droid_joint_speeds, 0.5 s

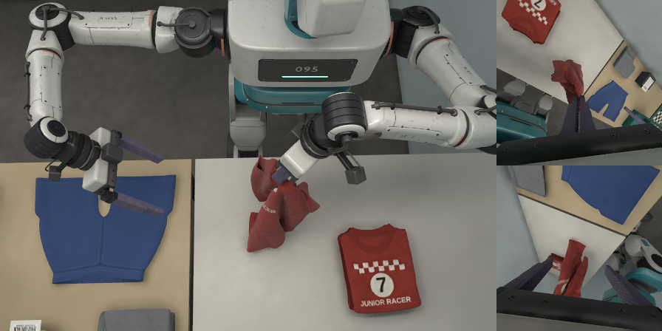R joints 75 95 -60 109 132 -83 -84, 367 -330 279, 14 64 -75, -96 -11 -27, 128. L joints 115 16 -75 96 113 -89 -47, 374 -57 375, 9 -31 -95, 71 -65 28, 5. Torso joints 344. Base. Camera 621 -116 1246, -29 -1 -96, 0 100 -1

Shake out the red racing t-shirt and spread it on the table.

[0.00, 0.00, 0.00, 0.00, 0.00, 0.00, 0.00, 0.00, 0.07, 0.17, 0.17, -0.07, 0.11, 0.09, 0.38, 1.00, -0.001, 0.000, 0.000, 0.000]
